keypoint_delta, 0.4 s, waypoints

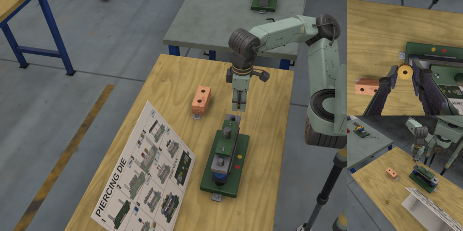R 153 861 846, 0 100 0, -21 0 -98, 28. Base. Camera 1048, -6 73 68, 100 8 0

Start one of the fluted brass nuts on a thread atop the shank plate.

R469483446484501470519500526 B500500500
